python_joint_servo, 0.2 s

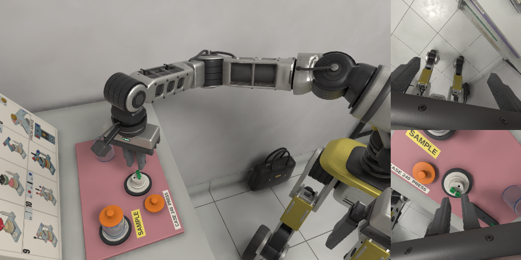R joints 47 69 -29 84 74 -107 -17, 423 -494 106, 0 0 -100, 37 -93 0, 18. L joints 110 8 -84 84 -71 100 -101, 403 -27 252, 0 0 -100, 0 -100 0, 110. Torso joints 403. Base. Camera 666 -169 620, -59 -39 -71, -61 79 7
right.servo_j([0.827, 1.213, -0.514, 1.467, 1.287, -1.875, -0.298])
right.gripper.move(0.018)
left.servo_j([1.926, 0.146, -1.470, 1.468, -1.231, 1.751, -1.771])
left.gripper.move(0.110)
torso.move(0.403)
base.move(0.000, 0.000, 0.000)

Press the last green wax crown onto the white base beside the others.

right.servo_j([0.753, 1.325, -0.460, 1.462, 1.354, -1.850, -0.152])
